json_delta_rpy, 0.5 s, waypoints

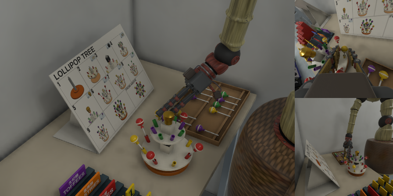R 462 35 111, 34 72 -60, 65 -64 -40, 32. Base. Camera -51 712 788, 53 -61 -59, -76 -65 0

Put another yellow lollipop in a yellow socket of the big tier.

{"arm": {"position": {"x": -13.5, "y": -47.3, "z": 47.3}, "rotation": {"roll": -7.8, "pitch": 10.7, "yaw": -1.5}}}
